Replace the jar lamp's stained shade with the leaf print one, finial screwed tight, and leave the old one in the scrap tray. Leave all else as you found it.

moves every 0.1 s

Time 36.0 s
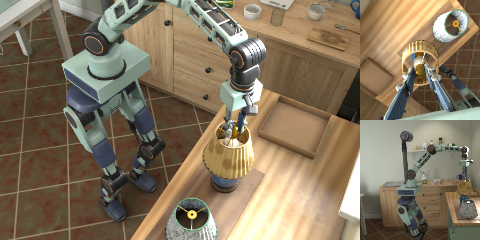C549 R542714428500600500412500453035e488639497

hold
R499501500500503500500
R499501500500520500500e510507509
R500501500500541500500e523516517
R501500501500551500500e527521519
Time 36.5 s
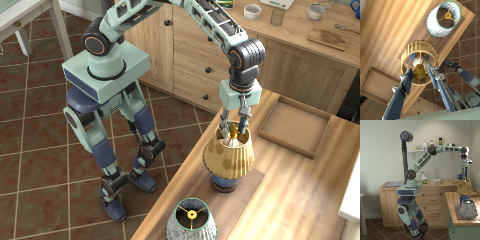C549 R541715428500600501402500483042e493642500

R501499501500553499500
R500500500500554499500
R499500500500554500500
R500501500500554500500
R501501501500554500500
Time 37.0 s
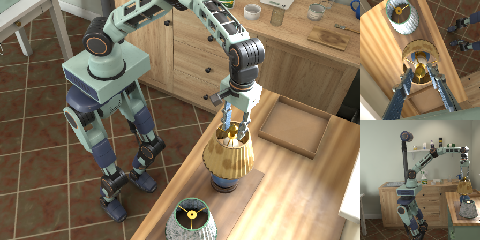C549 R541715428500600500434500575042e500649506

R500500500501553500500
R500500499501553499500
R499500499500553499500
R499500501500554500500
R500500501500553500500
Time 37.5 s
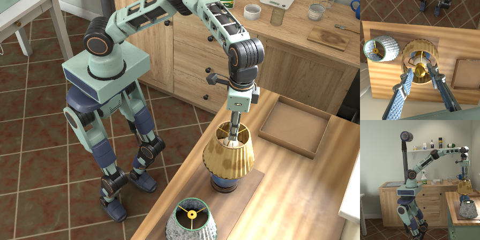C549 R541714428501600500528500596042e504654507

R500501499500554500500e505507501
R500501500500554500500
R500500500500553500500
R500500500500554499500
R500500500500554499500
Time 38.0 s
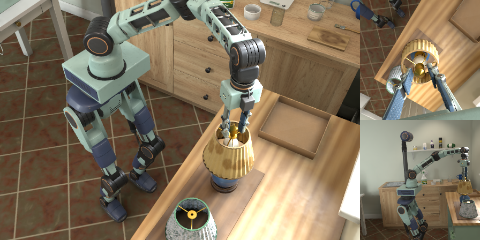C549 R541715428500600499597500526042e507658508

R500500500500553499500
R500500500500553500500
R500500500500554500500
R500500500500554499500
R500500501500554499500
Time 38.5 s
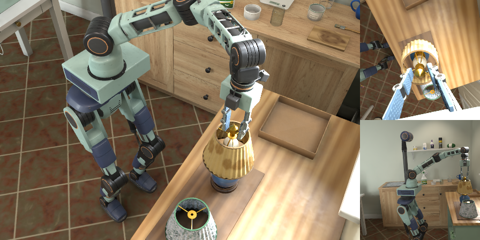C549 R541714428500600500573500432042e510663508

R500500500500554500500e500501499
R500501500500553500500
R500500500500553499500
R500500500500554499500e499499499
R500500500500554500500
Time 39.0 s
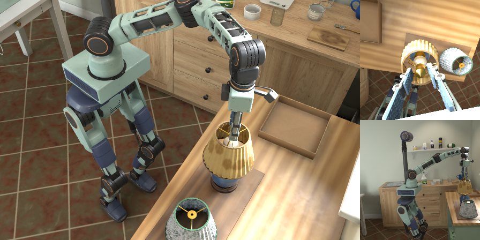C549 R542715428500600500479500402042e510664507

R499499500500553500500
R500500500500553500500
R500500500500547499500
R500501500500539500500e505512499
R500501500500524500500e506514498
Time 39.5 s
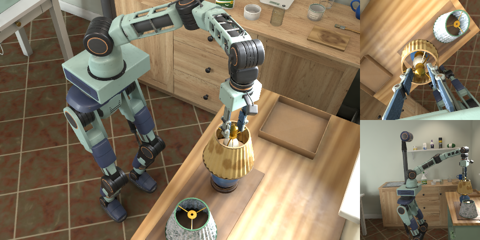C549 R541714428500600501413500450042e512668507

hold
R500500500500501500500
hold
R500500500500500500460
R500500500500500500460
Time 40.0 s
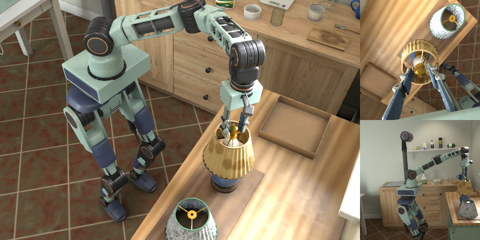C549 R541714428500600500407500463041e513670507

R500500500500500500460
R500500500500499500466
hold
R501500500500500500500
R500500500500498500500
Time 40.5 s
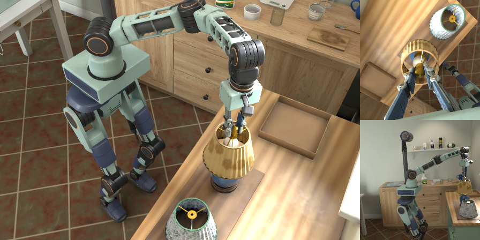C549 R541714428500600500407500463025e513670507

R500500500500479500500e495488502
R501499500500458500500
R501499500500448500500
R501499500500445500500
R500499500500446500500
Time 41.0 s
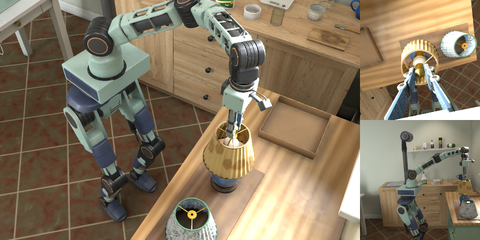C549 R541714428500600500456500410025e510664507

R500499500500446500500
R501499500500445500500
R501499500500445501500
R500499500500446500500
R500499500500446500500
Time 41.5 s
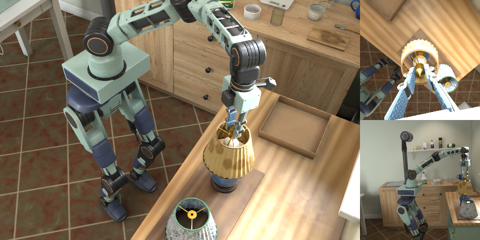C549 R541714428499600500546500411025e507659507

R500499500500446500500
R501499500500445500500
R501499501500445500500
R500499501500445500500e497495500
R500499500500446501500
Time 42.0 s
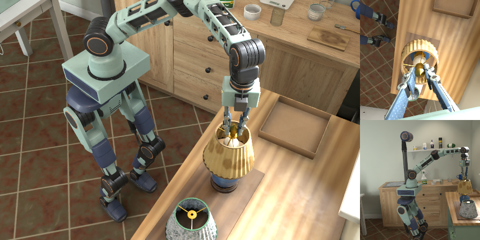C549 R541715428500600500600500504025e505654507

R500499500500445501500
R500499500500445500500
R500499500499445500500
R500499500499445501500
R500499500499446501500
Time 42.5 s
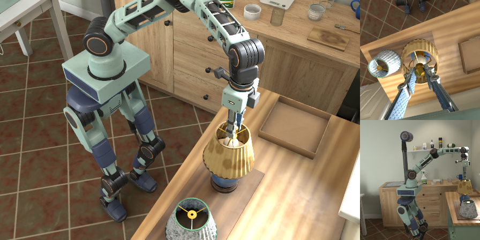C549 R541715428501600500547500588025e501650506

R500499500499446501500
R500499500499446501500
R500499500499446500500
R500499500499446500500e496495499
R500499500499445500500e499498501
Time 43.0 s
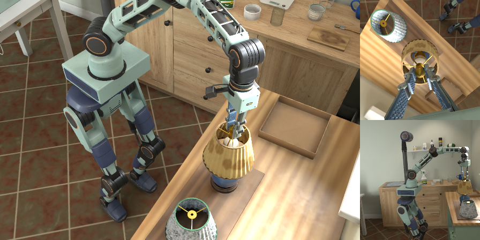C549 R541715428500600501448500586025e497646504

R500499499499446500500e500500500
R500499499499444500500
R500499499499445500500
R500499499499446500500
R501499500499447500500
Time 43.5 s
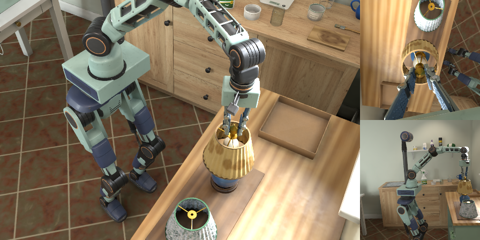C549 R541715428500600501400500499025e495644502

R500499500500460500500
R500500499500474500500e486490490
R500499499500483500500e478485484
R500499499500491500500
R501499500500497500517
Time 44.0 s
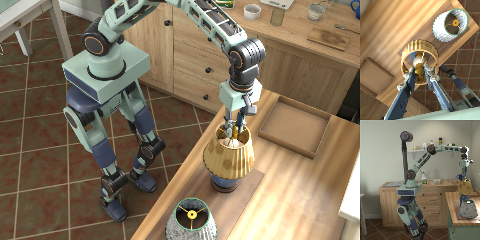C549 R541715428500600501412500453025e488639497

R501499500
hold
hold
R500501501500507500500
R500501501500528500500e513507510
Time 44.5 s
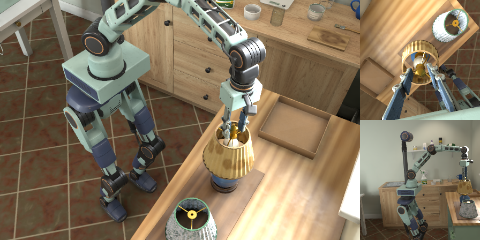C549 R541714428500600501410500456042e488639497

R500501501500546500500e526518518
R501500501500553500500e526520518
R501500501500553500500
R499500500500553500500
R499500500500553500500
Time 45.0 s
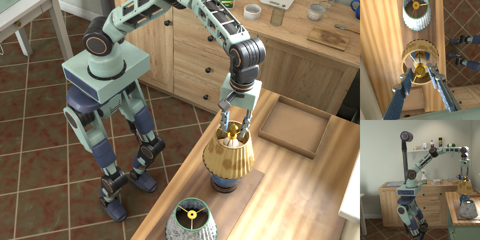C549 R541714428500600500412500547042e499647505

R500500500500554499500
R500500500500554499500
R500500500500554500500
R500501500501554500500
R500501500501554499500
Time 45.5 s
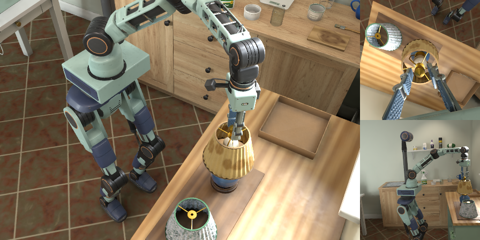C549 R541714428500600500495500600042e503652507

R500500500500553499500
R500500500500554500500e504507501
R500500500500554500500
R499500499500553500500
R500500500500553500500
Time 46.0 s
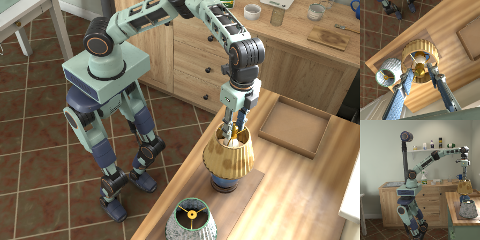C549 R541714428500600499583500556042e506657508

R501500500500553499500
R500501500500553499500
R499500500500555500500
R500500501500554500500
R500500500500554499500
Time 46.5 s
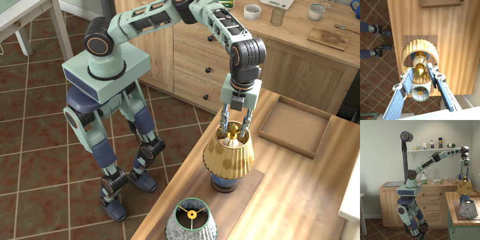C549 R541714428499600499592500460042e509662508

R500501500500554499500
R500500500500554499500
R500500500500554500500e500500499
R500500500500553500500
R500500500500554499500e500500499
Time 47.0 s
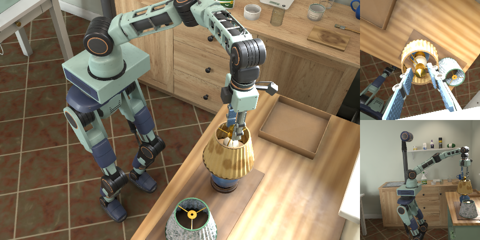C549 R541714428499600500513500401042e510664507

R500501500500554499500e499498500
R500499500500554500500
R500499500500553500500
R500501500500551500500
R500501500500544500500
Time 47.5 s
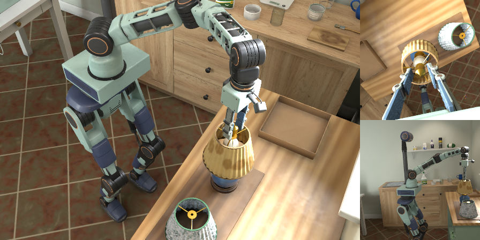C549 R541714428500600500429500429042e511665507

R499500500500534500500e506514499
R500500500500518500500
hold
hold
R499500500500499500460
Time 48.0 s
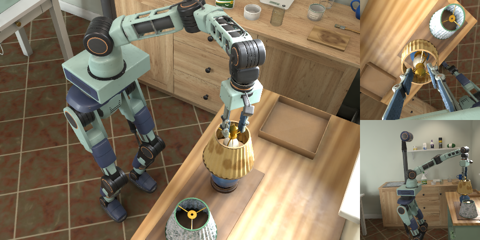C549 R541714428500600501407500463042e512669506

R500500500500500500460
R500500500500500500460
R500500500500500500465
hold
hold
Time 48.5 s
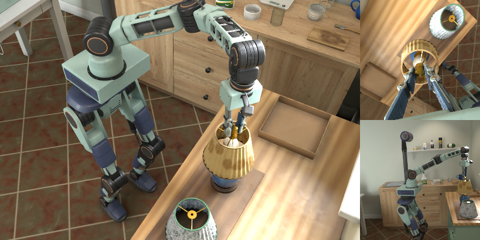C549 R541714428500600501407500463025e512669506

R500500500500499500500
R500500500500483500500e497493501
R501500500500462500500
R501500500500449500500
R501500500500446500500
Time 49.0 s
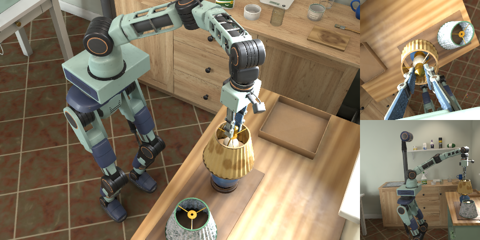C549 R541714428500600500435500424025e511666507

R501500500500446500500
R501500500500446500500
R501500500500445500500
R501500500500445500500
R501500500500446500500
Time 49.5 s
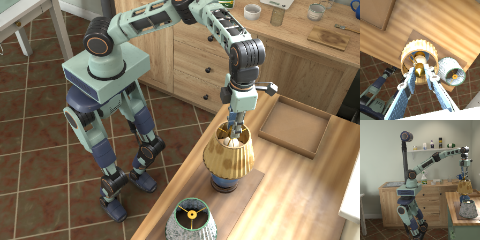C549 R541714428500600500531500405025e508661507

R501500500500445500500
R500500500500445501500
R500500500500446501500
R501499501500446500500
R501499501500446500500
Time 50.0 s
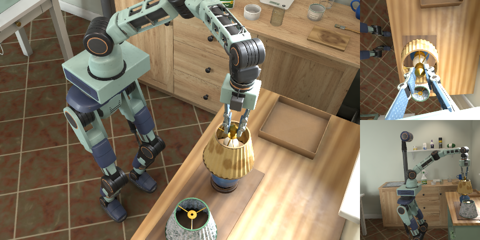C549 R541714428500600499597500478025e505655507

R501499501500445501500e496494499
R500499500500446501500
R500499500500446501500
R499499500500446501500
R500499500500445501500
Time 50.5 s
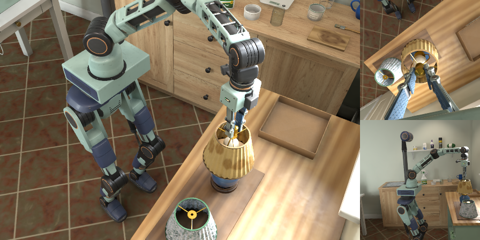C549 R541714428501600500569500573025e502651506

R500499500499446501500
R500499500499447501500
R500499500499446501500
R500499500499446500500
R500499500499446500500
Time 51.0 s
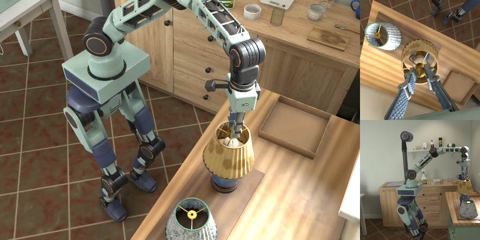C549 R541714428500600501474499597025e498647504

R500499500499445500500e497497500
R500499500499446500500
R500499500499446500500e502501502
R500499499499446500500
R501499499499445500500
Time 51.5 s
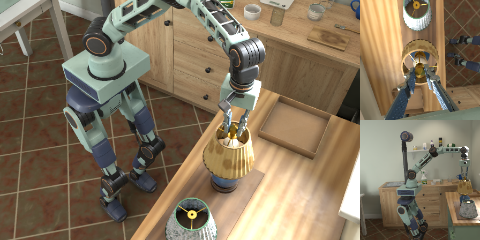C549 R541714428500600501404500527025e497646503

R500499499500446500500
R500499500500457500500
R500500500500471500500e490491495
R500501499500480500500e480485487
R500499499500487499500e478485485
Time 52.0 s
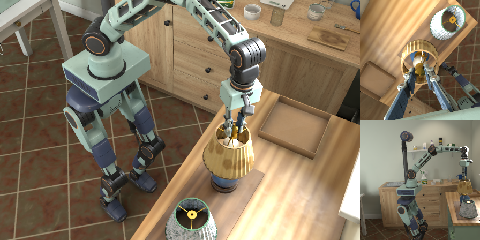C549 R541714428499600501409500458025e491641499

R501499499500494499500
hold
hold
hold
R500499500
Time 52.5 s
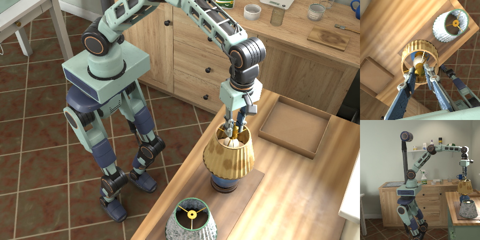C549 R541714428500600501412500453025e488639497

R500497500
hold
hold
hold
R501488501
R501478505499501500500
